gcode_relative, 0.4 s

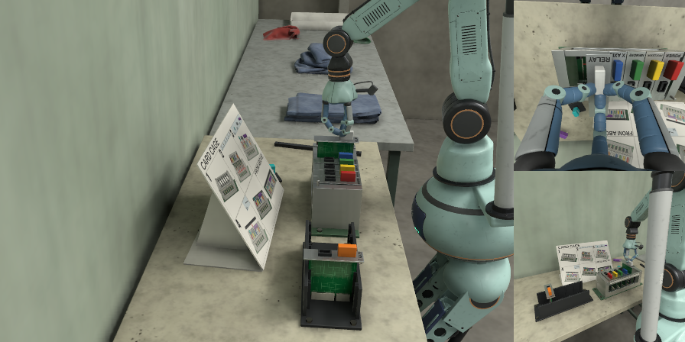R 299 -38 1059, -8 5 -100, 49 87 0, 5, tips 0 -13 142, 10 8 143, -5 4 141. Base. Camera 408 1546 1668, 7 -90 -42, -100 -8 1

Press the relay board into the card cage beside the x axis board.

G91 G1 X0.5 Y0.0 Z-46.1 A0.0 B0.0 C0.0 S43.2
M100 (index) 0.0 0.0 -1.0
M100 (middle) 0.0 0.0 1.0
